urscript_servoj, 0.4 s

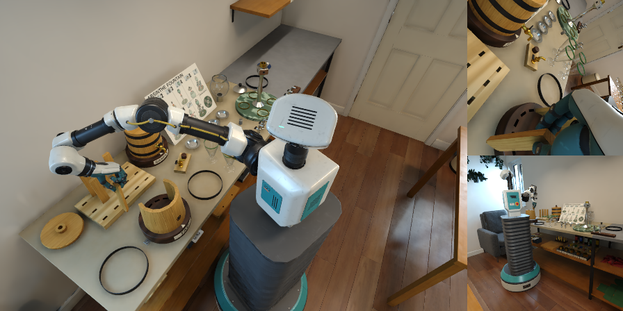R joints -51 143 51 -32 105 -45, 447 -444 1033, -2 30 -95, -96 -27 -7, 9, tips 15 34 124, 21 58 126, 3 58 124, -10 40 66, -22 39 60. Torso joints 307. Base. Camera 491 276 1857, -44 -51 -74, -78 63 3
servoj([-0.8930, 2.4897, 0.8879, -0.5631, 1.8298, -0.7913])
rq_move(230)
set_thumb([0.015, 0.034, 0.124])
set_index([0.021, 0.058, 0.126])
set_middle([0.003, 0.058, 0.124])
set_ring([-0.010, 0.040, 0.066])
set_little([-0.022, 0.039, 0.060])
set_torso([0.307])
set_base([0.000, 0.000, 0.0000])

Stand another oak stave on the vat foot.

servoj([-0.8045, 2.4344, 1.0839, -0.3334, 1.7372, -0.2786])
rq_move(255)
set_thumb([0.015, 0.044, 0.121])
set_index([0.021, 0.053, 0.124])
set_middle([0.004, 0.054, 0.123])
set_little([-0.022, 0.039, 0.059])
set_base([0.000, 0.000, -0.0006])
